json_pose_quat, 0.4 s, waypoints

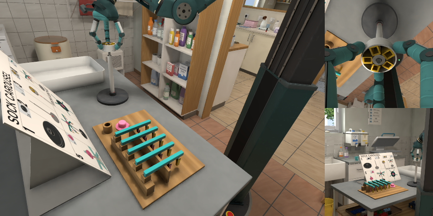R 620 -19 250, 0 1 -100, -64 -77 -1, 52, tips 0 -34 152, 30 17 152, -30 18 152. Base. Camera 378 701 449, -1 -83 -56, -99 -5 9
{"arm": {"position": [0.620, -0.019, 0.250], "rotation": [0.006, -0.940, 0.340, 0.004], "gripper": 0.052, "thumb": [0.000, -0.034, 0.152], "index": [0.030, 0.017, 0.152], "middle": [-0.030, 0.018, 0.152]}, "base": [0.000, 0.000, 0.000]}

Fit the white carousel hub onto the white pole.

{"arm": {"position": [0.620, -0.019, 0.228], "gripper": 0.037, "thumb": [0.000, -0.024, 0.149], "index": [0.015, 0.011, 0.147], "middle": [-0.015, 0.010, 0.147]}}
